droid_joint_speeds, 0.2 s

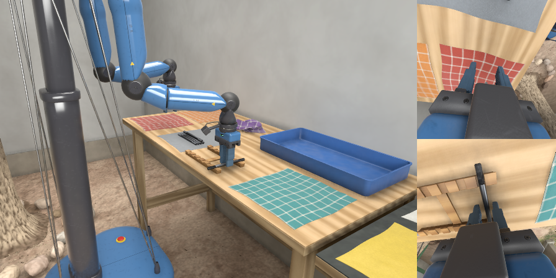R joints 25 -5 90 0 -85 -26, 371 -352 28, 0 0 -100, 1 -100 0, 27. L joints 1 -3 101 0 -99 -91, 420 221 101, -1 0 -100, -100 0 1, 45. Torso joints 815. Base. Camera -265 -1200 478, 52 79 -32, 84 -54 1

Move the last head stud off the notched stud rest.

[0.00, 0.00, 0.00, 0.00, 0.00, 0.00, 0.98, 0.00, 0.00, 0.00, 0.00, 0.00, 0.00, 0.52, 0.000, 0.000, 0.000, 0.00]
